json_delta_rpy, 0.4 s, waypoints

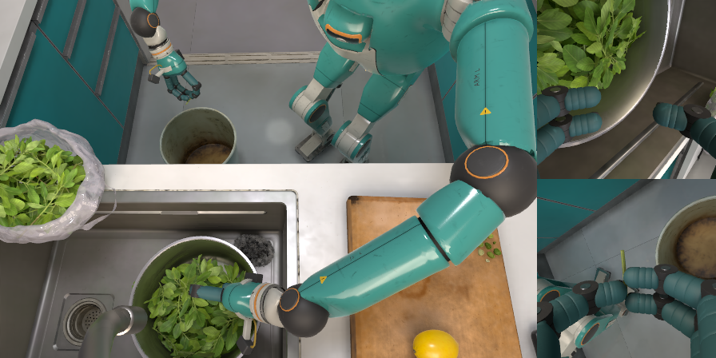R 430 -275 626, 3 49 -87, 37 -82 -45, 0, tips 0 -8 129, 12 6 130, -12 6 130. L 727 211 789, 40 -61 -69, 47 -51 72, 39, tips 0 29 129, 12 -27 131, -12 -27 130. Camera 661 344 1481, -23 -30 -93, -72 70 -4

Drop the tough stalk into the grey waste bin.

{"right": {"position": {"x": 13.8, "y": -37.2, "z": -89.9}, "rotation": {"roll": -8.0, "pitch": -3.8, "yaw": -0.6}, "thumb": {"thumb_x": 0.0, "thumb_y": 1.4, "thumb_z": -1.1}, "index": {"index_x": 0.0, "index_y": -2.1, "index_z": -1.8}, "middle": {"middle_x": 0.0, "middle_y": -2.9, "middle_z": -1.8}}, "left": {"position": {"x": -9.8, "y": 17.1, "z": 83.6}, "rotation": {"roll": 0.0, "pitch": 0.2, "yaw": -0.2}, "grip": 0.32, "thumb": {"thumb_x": 0.0, "thumb_y": 0.3, "thumb_z": 0.1}, "index": {"index_x": 0.0, "index_y": -0.7, "index_z": -0.1}, "middle": {"middle_x": 0.0, "middle_y": -0.7, "middle_z": -0.1}}}
